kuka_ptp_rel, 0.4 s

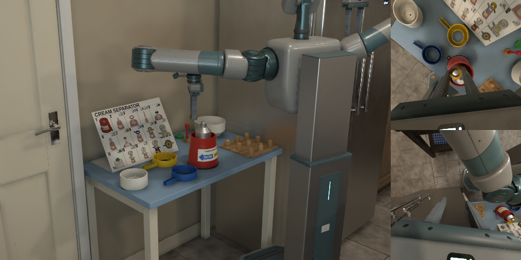R joints 51 135 2 131 154 -108 31, 132 -395 619, 0 0 -100, 0 100 0, 60. L joints 102 66 -111 139 -95 80 138, 408 313 240, 1 0 -100, 91 -42 1, 37. Torso joints 785. Base. Camera -1440 1388 883, 82 -48 -32, -51 -86 0

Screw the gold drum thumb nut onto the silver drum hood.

R: PTP_REL {A1 0.23, A2 0.01, A3 -0.05, A4 0.17, A5 0.07, A6 0.01, A7 0.06}
L: PTP_REL {A1 -2.19, A2 -5.23, A3 -0.78, A4 0.97, A5 -2.71, A6 -1.47, A7 14.17}
L: GRIP(30.5)
SET_torso({t1 0.9})
